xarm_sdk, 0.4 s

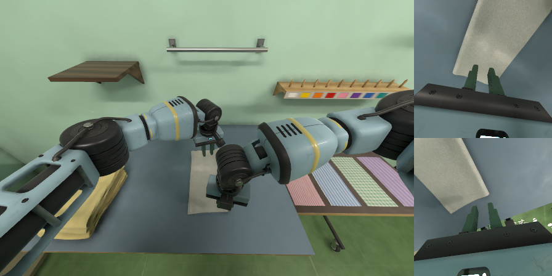R 367 -55 75, -2 1 -100, -23 -97 0, 23. L 591 -3 71, 0 0 -100, -29 96 0, 23. Base. Head 0 43. Camera 190 0 533, 73 0 -68, 0 -100 0
right.set_servo_cartesian([366.9, -55.3, 75.5, -179.8, 0.9, -13.5])
right.set_gripper_position(178)
left.set_servo_cartesian([590.9, -2.7, 71.0, 179.8, 0.0, -163.4])
left.set_gripper_position(179)
base.move(0.0, 0.0, 0.0)
head.move(0.1, 43.0)

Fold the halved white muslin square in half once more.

right.set_servo_cartesian([418.7, -61.1, 76.6, -180.1, 0.4, -28.6])
right.set_gripper_position(201)
left.set_servo_cartesian([605.7, 24.5, 70.9, 179.3, -0.3, -147.0])
left.set_gripper_position(202)
base.move(0.1, 0.1, 0.0)
